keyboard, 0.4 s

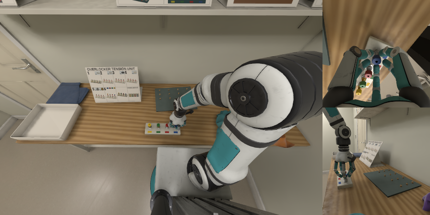R 108 707 335, 0 100 -1, -52 0 -85, 33, tips 0 -24 147, 23 -7 146, 15 20 146, -14 20 147, -23 -8 146. Camera 782, 0 82 57, 100 0 0

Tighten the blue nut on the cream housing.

> q31 x13 thumb 0 7 0 index -6 1 0 middle -5 -6 0 ring 4 -6 0 little 6 2 0
